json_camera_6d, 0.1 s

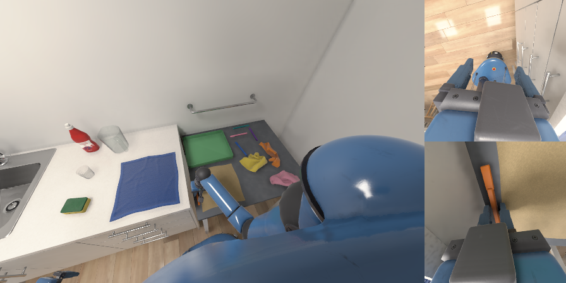R -90 311 854, -20 67 71, 95 -5 32, 22. L -560 570 532, 0 64 77, 12 -76 64, 94. Base. Head -25 50. Camera 1651, 0 -64 -77
{"right": {"position": [-0.090, 0.311, 0.854], "rotation": [-0.253, -0.739, 0.624, 0.946, -0.054, 0.321], "gripper": 0.022}, "left": {"position": [-0.560, 0.570, 0.532], "rotation": [-0.992, -0.095, 0.079, 0.124, -0.759, 0.639], "gripper": 0.094}, "base": [0.000, 0.000, 0.000], "head": [-0.435, 0.871]}

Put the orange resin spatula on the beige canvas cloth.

{"right": {"position": [-0.090, 0.312, 0.853], "rotation": [-0.253, -0.739, 0.624, 0.946, -0.053, 0.321], "gripper": 0.019}, "left": {"position": [-0.560, 0.570, 0.532], "rotation": [-0.992, -0.095, 0.079, 0.124, -0.759, 0.639], "gripper": 0.094}, "base": [0.000, 0.000, 0.000], "head": [-0.432, 0.873]}
